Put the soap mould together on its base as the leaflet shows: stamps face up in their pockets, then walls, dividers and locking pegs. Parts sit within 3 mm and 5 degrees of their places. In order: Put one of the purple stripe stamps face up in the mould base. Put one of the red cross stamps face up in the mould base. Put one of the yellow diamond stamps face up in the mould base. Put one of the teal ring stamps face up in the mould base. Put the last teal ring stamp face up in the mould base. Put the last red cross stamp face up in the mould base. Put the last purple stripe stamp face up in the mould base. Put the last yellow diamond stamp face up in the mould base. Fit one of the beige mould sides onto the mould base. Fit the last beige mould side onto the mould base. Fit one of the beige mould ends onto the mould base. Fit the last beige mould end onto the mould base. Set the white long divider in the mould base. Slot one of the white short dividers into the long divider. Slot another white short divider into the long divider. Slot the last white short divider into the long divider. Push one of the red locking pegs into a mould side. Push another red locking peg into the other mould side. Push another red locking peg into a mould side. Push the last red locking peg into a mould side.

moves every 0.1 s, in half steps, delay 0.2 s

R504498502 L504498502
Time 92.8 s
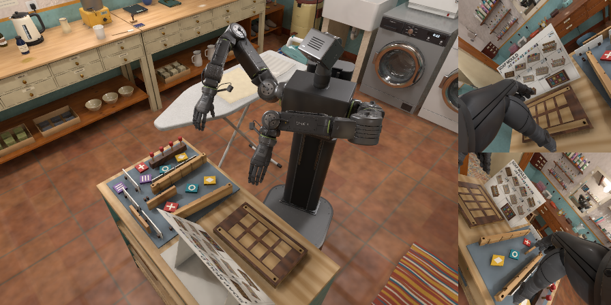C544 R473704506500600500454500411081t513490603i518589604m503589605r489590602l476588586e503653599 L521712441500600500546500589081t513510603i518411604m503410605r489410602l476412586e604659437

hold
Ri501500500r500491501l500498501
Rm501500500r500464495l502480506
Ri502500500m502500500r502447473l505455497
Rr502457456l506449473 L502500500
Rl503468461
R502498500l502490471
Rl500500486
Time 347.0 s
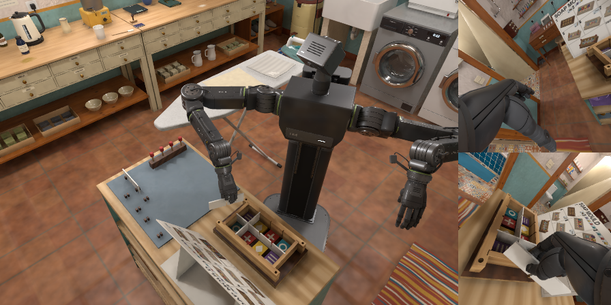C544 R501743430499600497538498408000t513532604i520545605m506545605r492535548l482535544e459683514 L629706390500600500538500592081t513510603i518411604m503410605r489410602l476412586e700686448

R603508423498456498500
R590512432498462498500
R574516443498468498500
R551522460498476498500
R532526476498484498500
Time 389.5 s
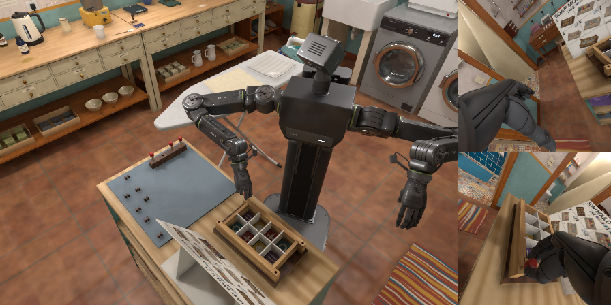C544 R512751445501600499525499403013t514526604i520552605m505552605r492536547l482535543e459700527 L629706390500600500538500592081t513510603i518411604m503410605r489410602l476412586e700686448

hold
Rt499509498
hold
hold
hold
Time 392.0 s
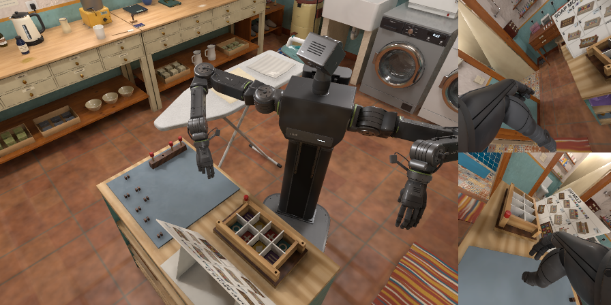C544 R469741471501600499523499403031t513518605i520561605m506561605r492534555l482533548e471681566 L629705390500600500538500592081t513510603i518411604m503410605r489410602l476412586e700686448

R371500579500502502500e513512521
R371498577
R373500579502502502500
R373500577502502502500
R373500577
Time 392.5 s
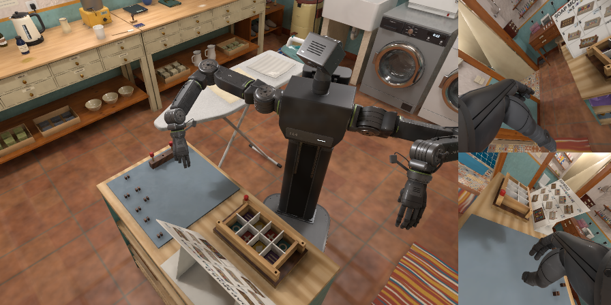C544 R440741488501600499522499402031t513518605i520561605m506561605r492534556l482533550e474683570 L629705390500600500538500592081t513510603i518411604m503410605r489410602l476412586e700686448

R373500577502502502500
R377504574
R384506570
R400512561502502502500
R415516552
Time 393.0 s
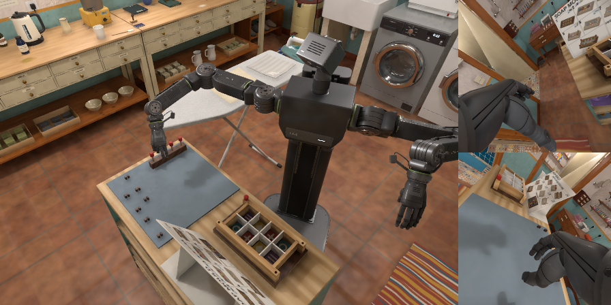C544 R418741502501600499521499402031t513518605i520561605m506561605r492534556l482533550e469686564 L629705390500600500538500592081t513510603i518411604m503410605r489410602l476412586e700686448

R440524536
R463528522
R483522511
R494512506
hold
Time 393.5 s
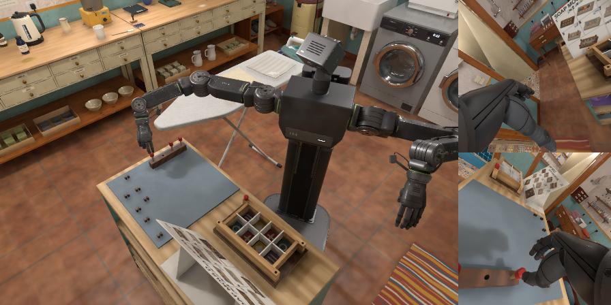C544 R403745511501600499520499402031t513518605i520561605m506561605r492534556l482533550e464688554 L629705390500600500538500592081t513510603i518411604m503410605r489410602l476412586e700686448

hold
hold
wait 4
R504498502
hold
hold
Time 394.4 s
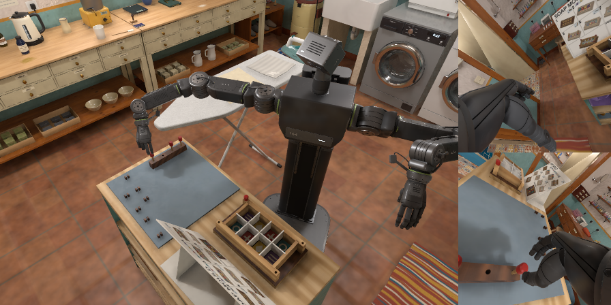C544 R403747511500600500520500402031t513518605i520561605m506561605r492534556l482533550e464688554 L629705390500600500538500592081t513510603i518411604m503410605r489410602l476412586e700686448

hold
R504516502
R502532502
R502542502500500502500
R502536502
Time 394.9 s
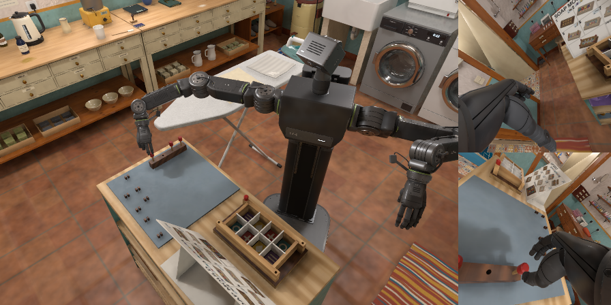C544 R403749511500600500520500402031t513518605i520561605m506561605r492534556l482533550e464689554 L629705390500600500538500592081t513510603i518411604m503410605r489410602l476412586e700685448

R502524502
hold
hold
Rt500503500i500497500m500498500
Rt500508500i500491500m500492500
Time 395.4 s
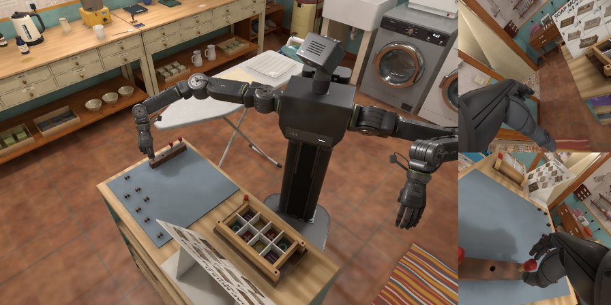C544 R403754511499600500520500402031t513518605i520561605m506561605r492534556l482533550e464689553 L629705390500600500538500592081t513510603i518411604m503410605r489410602l476412586e700686448

Rt500502500i500498500m500499500
Rt500507498i499497499m500497499r500500498l500500499
Rt500503500i500496500m500496500r499500500l500500501
Rm500496500l500500501
Rt500501501m500496501r500500501l500500501
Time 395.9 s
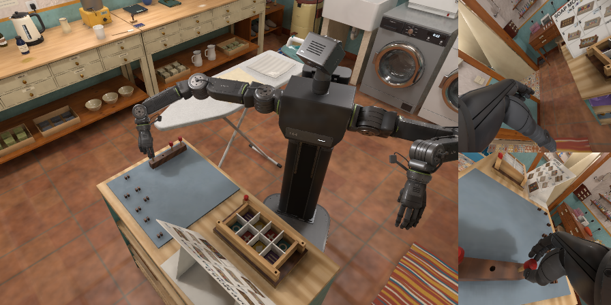C544 R403754511499600500520500402018t513525604i520555605m506556605r492534555l482533549e464689553 L629705390500600500538500592081t513510603i518411604m503410605r489410602l476412586e700686448

Rt500501500i500499500m499500500
Rt500506498i499498499m500498499r500500498l500500499
Rt501509497i499497498m500497498l500500498
Rt500507498r500500497l501500498
Rt500508498i499495499m500495499l501500498
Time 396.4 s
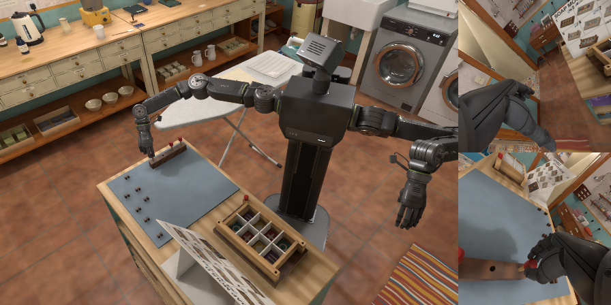C544 R403754511499600500520500402014t513526604i520552605m505554605r491534554l482533549e464689553 L629705390500600500538500592081t513510603i518411604m503410605r489410602l476412586e700685448

Rr500500498l501500498
Rr500500498l500500498
Rr500500498l500500498
hold
Rr500500498l500500498
hold
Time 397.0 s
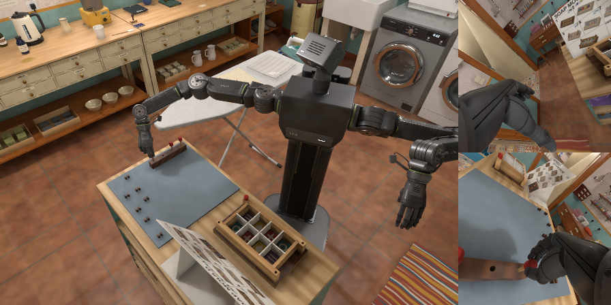C544 R403754511499600500520500402014t513526604i520552605m506553605r492534550l482533545e464689553 L629705390500600500538500592081t513510603i518411604m503410605r489410602l476412586e700685448

hold
R502490500r500501498l500501499
R502482500
R502468500
R502458502
R502452502
R502452502
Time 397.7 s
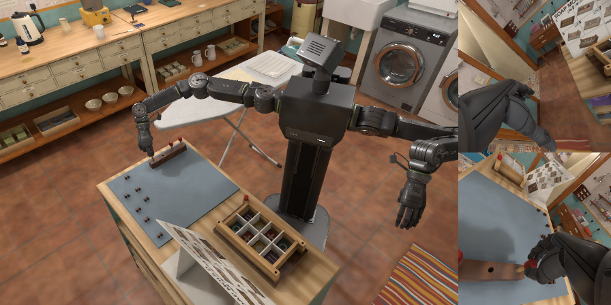C544 R403750511499600500520500402014t513526604i520552605m506553605r492535548l482534544e464689554 L629705390500600500538500592081t513510603i518411604m503410605r489410602l476412586e700686448

R502460502
R502470502
R502482502
hold
hold
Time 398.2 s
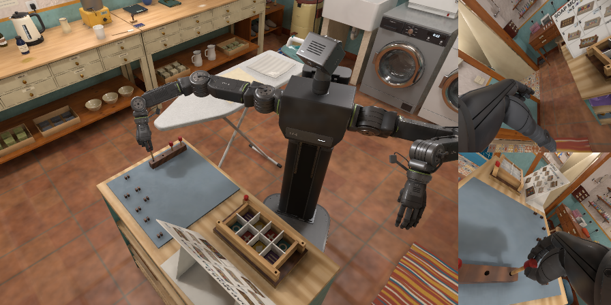C544 R403743511499600500520500402014t513526604i520552605m506553605r492535548l482534544e465688556 L629705390500600500538500592081t513510603i518411604m503410605r489410602l476412586e700685448

hold
hold
Ri500497499m499495498r500501499l500501499
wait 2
R512480493
R525464482
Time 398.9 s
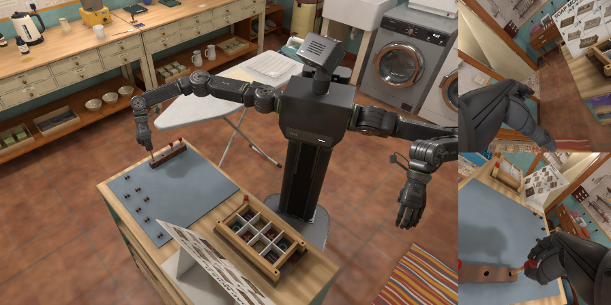C544 R403743511499600500520500402013t513526604i520552605m505553605r492535547l482535543e465688556 L629705390500600500538500592081t513510603i518411604m503410605r489410602l476412586e700685448

R547456461500498500500
R568460441
R587468424
R598478413498498500500e518496533
R604488409
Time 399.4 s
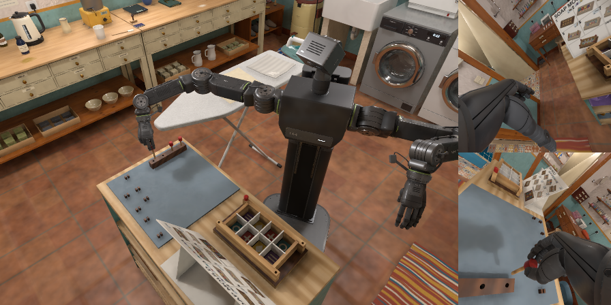C544 R410737504499600501521501402013t513526604i520551605m505553605r492536547l482535543e468685561 L629705390500600500538500592081t513510603i518411604m503410605r489410602l476412586e700685448

R608492407
R608496407
R610498406498498500500
R610498404
R610498404
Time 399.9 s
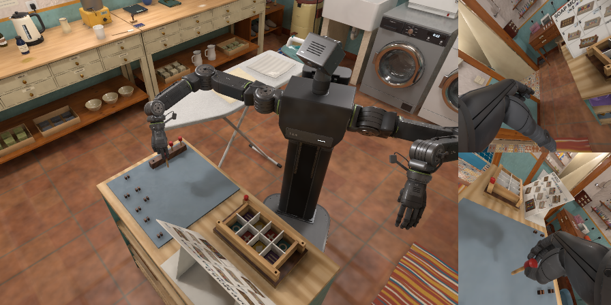C544 R430735486499600501521501402013t513526604i520551605m505553605r492536547l482535543e470685564 L629705390500600500538500592081t513510603i518411604m503410605r489410602l476412586e700686447

R608500405496498498500
R608500405496498498500
R608498407
R608498407498498500500
R608498407498498500500
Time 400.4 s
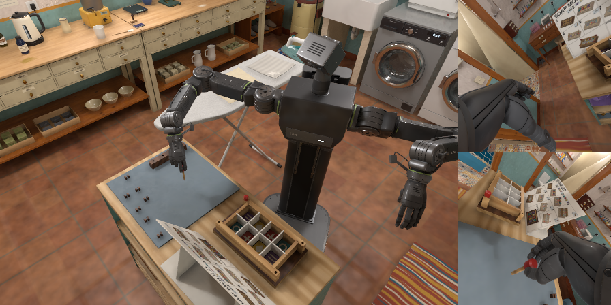C544 R451735466498600500522500403013t513526604i520551605m505553605r492536547l482535543e466685558 L629705390500600500538500592081t513510603i518411604m503410605r489410602l476412586e700686447

R608498407
R608498407498498500500
R606498407
R600498411498498500500e479524397
R595498418e487522395
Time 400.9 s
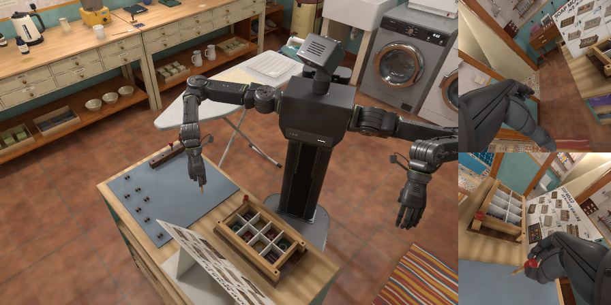C544 R472735447498600500524500403013t513526604i520551605m505553605r492536547l482535543e460690541 L629705390500600500538500592081t513510603i518411604m503410605r489410602l476412586e700686448

R583498428498498500500e492514406
R572500439
R553502454
R536506470
R521504485498500500500
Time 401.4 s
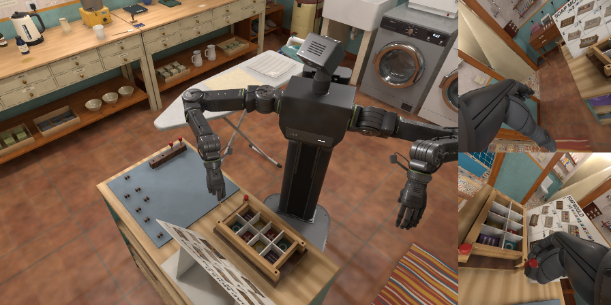C544 R489735431498600499525500403013t513526604i520551605m505553605r492536547l482535543e458694523 L629706390500600500538500592081t513510603i518411604m503410605r489410602l476412586e700686448

hold
R504500500
hold
hold
hold
